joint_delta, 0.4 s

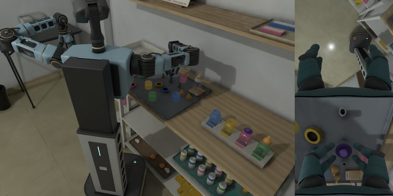R joints 88 59 -101 85 90 -77 68, 516 -349 90, 0 0 -100, 76 -65 0, 42, tips 18 -29 131, 19 29 131, -19 29 131, -19 -29 131. L joints 21 107 -3 129 -65 95 -54, 329 341 289, 0 0 -100, 0 -100 0, 112, tips 19 66 131, 19 -66 131, -19 -66 131, -19 66 131. Torso joints 722. Base. Camera -808 -388 893, 77 13 -62, 17 -99 0

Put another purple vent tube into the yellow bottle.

R495499499497498506499491t500505500i500490500m500495500r500509500 B500500500
